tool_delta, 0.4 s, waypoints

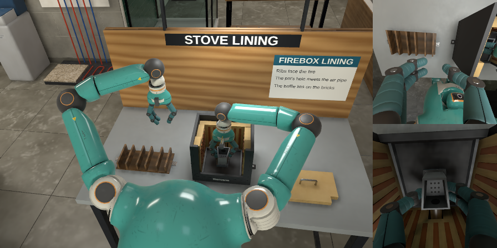R 91 964 882, 0 100 -1, -99 0 16, 42, tips 0 -29 145, 12 28 146, -12 31 146. L -147 767 899, 1 100 0, 99 -1 -16, 29, tips 0 23 145, 12 -23 147, -12 -22 146. Base. Camera 1038, -5 66 75, 100 7 0

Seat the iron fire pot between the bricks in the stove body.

R500500502500500500507t500496500i500504500m500504500 L500500500500500500501t500500500i500500500m500501500
